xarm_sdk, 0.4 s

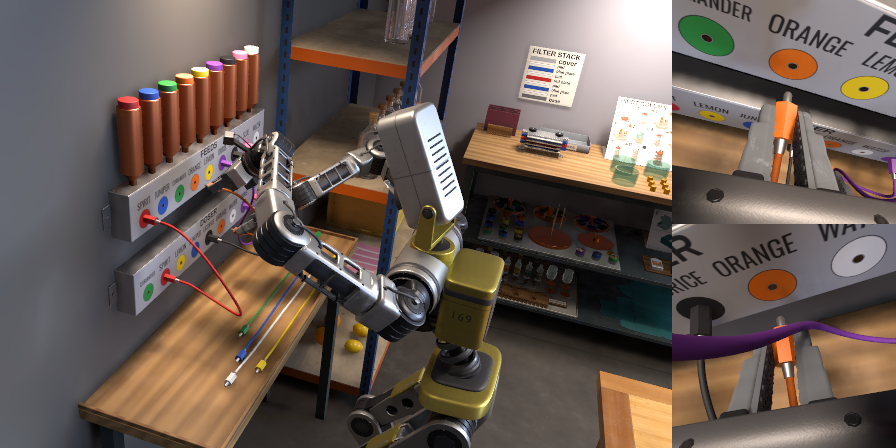R 574 -73 190, 76 13 -64, 6 -99 -13, 17. L 567 74 382, 77 -4 -64, 6 -99 13, 15. Base. Camera -162 1294 1038, 29 -84 -46, -92 -37 10
right.set_servo_cartesian([574.5, -72.7, 189.8, -168.4, -49.1, -5.2])
right.set_gripper_position(134)
left.set_servo_cartesian([567.4, 74.4, 381.5, 168.2, -49.3, 12.7])
left.set_gripper_position(117)
base.move(0.0, 0.0, 0.0)

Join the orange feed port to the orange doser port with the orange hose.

right.set_servo_cartesian([584.3, -72.9, 189.8, -168.2, -49.1, -5.4])
right.set_gripper_position(2)
left.set_servo_cartesian([576.7, 74.6, 382.5, 168.0, -49.4, 12.9])
left.set_gripper_position(0)
